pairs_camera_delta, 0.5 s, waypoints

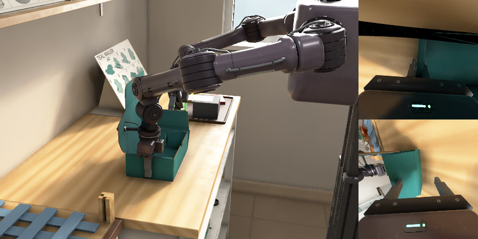R -27 -6 1626, -17 89 -43, 13 45 88, 86. L -97 168 1365, -3 93 36, 21 -35 92, 9. Base. Camera 1534, 2 -93 -36

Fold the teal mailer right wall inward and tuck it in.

R: position x=-19 y=+27 z=-78 rotation rx=+3.5 ry=+0.3 rz=-0.4 grip=-40 | L: position x=+1 y=+2 z=+2 rotation rx=+0.2 ry=+0.3 rz=-0.5 grip=-5 | base forward=+0 left=+0 turn_left=+0.0
